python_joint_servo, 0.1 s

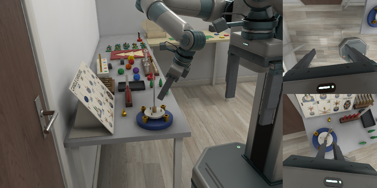R joints 103 -3 -108 109 -95 93 -38, 503 42 122, 33 -32 -89, -54 -84 10, 27. L joints 106 80 -84 125 105 -106 48, 414 441 260, 0 0 -100, 0 -100 0, 128. Torso joints 581. Base. Camera 766 892 541, -18 -89 -42, -97 22 -4
right.servo_j([1.797, -0.051, -1.878, 1.911, -1.664, 1.627, -0.657])
right.gripper.move(0.027)
left.servo_j([1.853, 1.396, -1.467, 2.189, 1.838, -1.849, 0.834])
left.gripper.move(0.128)
torso.move(0.581)
base.move(0.000, 0.000, 0.000)

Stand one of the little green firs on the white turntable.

right.servo_j([1.810, -0.042, -1.864, 1.934, -1.572, 1.664, -0.836])
